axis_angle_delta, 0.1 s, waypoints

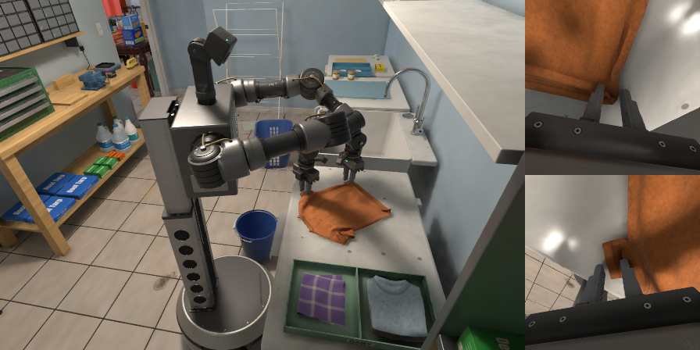R 402 37 874, 0 0 -100, 57 -82 0, 25. L 605 92 875, 0 0 -100, -42 91 0, 26. Base. Camera 206 -995 1713, 1 81 -58, 100 -5 -4

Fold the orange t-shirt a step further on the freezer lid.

right position: 0.0 0.0 -0.5
left position: -0.1 0.0 -0.6; rotation: 0.68 -0.20 0.70 0.6
base: 0.0 0.0 0.0
